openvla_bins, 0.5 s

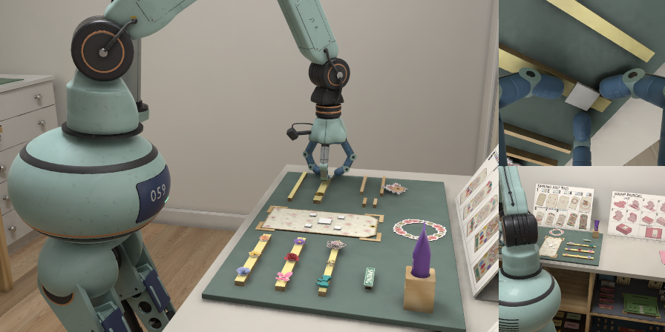R 190 26 1325, 3 95 30, 28 -30 91, 36, tips 0 -26 133, 22 13 133, -22 13 133. Base. Camera 446, -2 -95 -30

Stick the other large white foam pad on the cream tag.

128 128 128 128 128 128 39 128 135 128 122 124 128 131 126 128 128 128 128
